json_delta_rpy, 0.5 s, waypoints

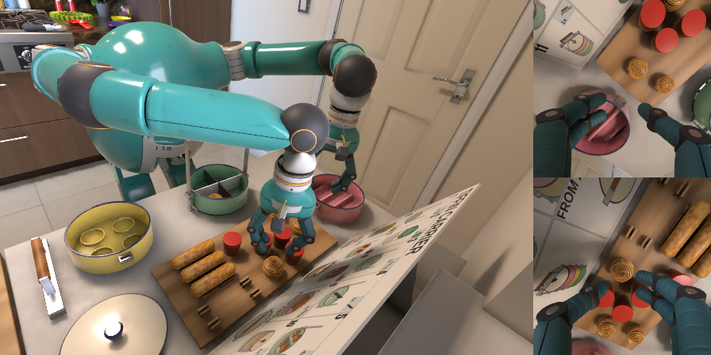R 639 -46 889, 0 0 -100, -80 -60 0, 32, tips 0 -25 146, 12 24 147, -12 24 147. L 590 132 930, 1 0 -100, -75 -66 -1, 37, tips 0 28 145, 12 -27 147, -12 -26 147. Camera 862 -325 1283, -58 58 -57, 64 76 12

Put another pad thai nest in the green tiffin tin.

{"right": {"position": {"x": -1.2, "y": 3.6, "z": -49.4}, "rotation": {"roll": 0.0, "pitch": -0.3, "yaw": 0.0}, "grip": 0.30, "thumb": {"thumb_x": 0.0, "thumb_y": -3.0, "thumb_z": 0.0}, "index": {"index_x": 0.0, "index_y": 3.0, "index_z": 0.0}, "middle": {"middle_x": 0.0, "middle_y": 3.0, "middle_z": 0.0}}, "left": {"position": {"x": 0.1, "y": -0.2, "z": -0.1}, "thumb": {"thumb_x": 0.0, "thumb_y": 0.3, "thumb_z": 0.4}, "index": {"index_x": 0.0, "index_y": 0.4, "index_z": 0.1}, "middle": {"middle_x": 0.0, "middle_y": -0.4, "middle_z": 0.1}}}
